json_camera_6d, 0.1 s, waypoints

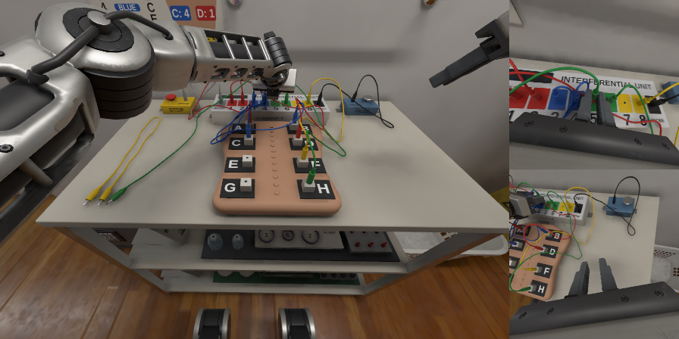R 349 -168 340, -21 22 95, 92 -27 27, 20. L 62 -245 582, 12 -10 99, 99 11 -10, 10. Base. Head 0 46. Camera 346, 0 -70 -72
{"right": {"position": [0.349, -0.168, 0.340], "rotation": [-0.317, -0.938, 0.142, 0.924, -0.272, 0.270], "gripper": 0.020}, "left": {"position": [0.062, -0.245, 0.582], "rotation": [0.102, -0.988, -0.116, 0.988, 0.114, -0.104], "gripper": 0.010}, "base": [0.000, 0.000, 0.000], "head": [-0.001, 0.801]}

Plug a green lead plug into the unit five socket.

{"right": {"position": [0.343, -0.170, 0.350], "rotation": [-0.325, -0.935, 0.140, 0.921, -0.279, 0.273], "gripper": 0.015}, "left": {"position": [0.063, -0.245, 0.581], "rotation": [0.103, -0.989, -0.107, 0.988, 0.114, -0.107], "gripper": 0.000}, "base": [0.000, 0.000, 0.000], "head": [-0.002, 0.800]}
